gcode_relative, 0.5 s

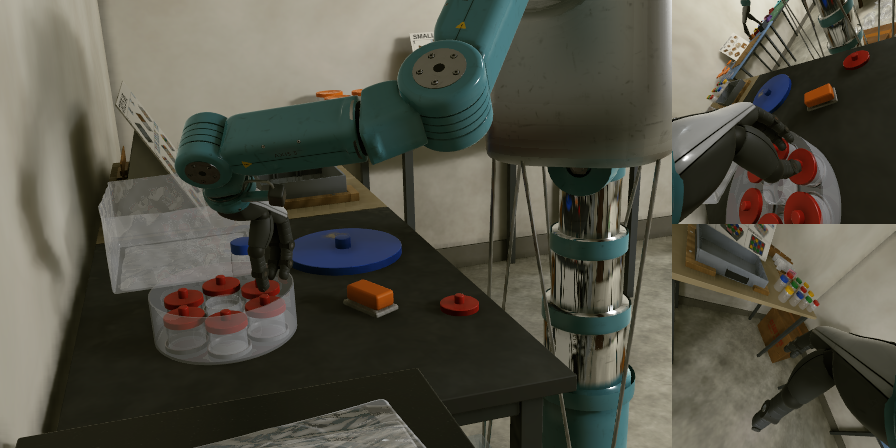R 357 -466 942, 0 0 -100, 100 0 0, 96, tips 15 -12 123, 21 106 124, 4 106 125. L 285 491 888, 0 0 -100, -26 97 1, 27, tips 15 -25 124, 25 -67 125, 6 -65 125. Base. Camera -342 1220 1262, 55 -78 -31, -83 -56 -6

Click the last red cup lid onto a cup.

T2 G91 G1 X-71.0 Y-70.8 Z12.7 A0.0 B0.0 C-7.1 S27.9
T2 M100 (thumb) -0.3 -1.3 0.5
